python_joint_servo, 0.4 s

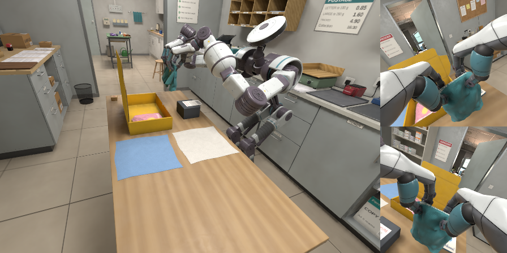R joints 112 46 -47 115 61 -85 52, 768 -129 264, 18 24 -96, 97 14 21, 2, tips 21 50 151, 27 73 154, 6 72 153. L joints 116 27 -54 110 51 -92 63, 771 -45 262, 18 -23 -96, -97 13 -21, 4, tips 23 -49 151, 29 -73 154, 6 -72 153. Torso joints 288. Base. Camera 1143 1017 525, -37 -77 -52, -92 39 7
right.servo_j([1.963, 0.804, -0.820, 2.002, 1.073, -1.484, 0.913])
right.gripper.move(0.002)
right.move_thumb(0.021, 0.050, 0.151)
right.move_index(0.027, 0.073, 0.154)
right.move_middle(0.006, 0.072, 0.153)
left.servo_j([2.033, 0.472, -0.936, 1.927, 0.883, -1.607, 1.095])
left.gripper.move(0.004)
left.move_thumb(0.023, -0.049, 0.151)
left.move_index(0.029, -0.073, 0.154)
left.move_middle(0.006, -0.072, 0.153)
torso.move(0.288)
base.move(0.000, 0.000, 0.000)

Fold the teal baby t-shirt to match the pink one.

right.gripper.move(0.000)
right.move_thumb(0.026, 0.081, 0.137)
right.move_index(0.029, 0.050, 0.144)
right.move_middle(0.007, 0.063, 0.149)
left.gripper.move(0.000)
left.move_thumb(0.024, -0.064, 0.145)
left.move_index(0.029, -0.060, 0.149)
left.move_middle(0.007, -0.068, 0.151)
base.move(0.000, 0.011, 0.000)
